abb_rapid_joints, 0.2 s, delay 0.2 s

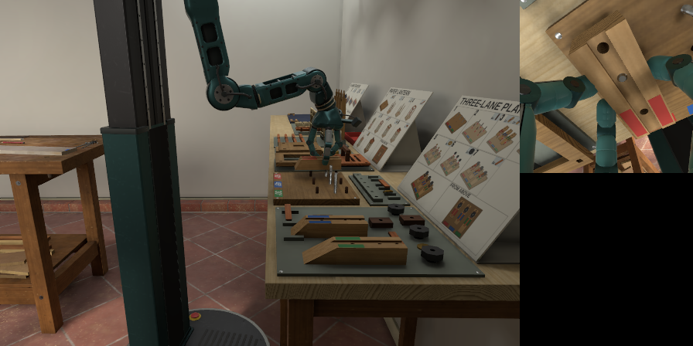R joints -23 3 102 9 -72 163, 408 147 67, -7 -8 -99, -77 -63 11, 36, tips 0 -16 148, 41 23 153, -14 8 150. Torso joints 841. Base. Camera 449 -965 321, -21 94 -26, 98 21 -1
MoveAbsJ [-22.7,3.1,101.8,8.8,-72.2,162.7], vmax, fine, tool0;
g_MoveTo 36.1;
Set_thumb [0.0,-16.4,147.6];
Set_index [40.5,23.4,152.6];
Set_middle [-13.7,7.9,149.6];
Set_torso [841.2];
Set_base [0.0,0.0,0.0];

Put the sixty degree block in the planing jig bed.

MoveAbsJ [-22.7,2.8,99.7,9.0,-69.9,162.3], vmax, fine, tool0;
g_MoveTo 21.1;
Set_thumb [0.0,-10.5,144.5];
Set_index [11.9,6.5,143.4];
Set_middle [2.8,-1.5,139.0];
Set_base [0.1,0.0,0.0];
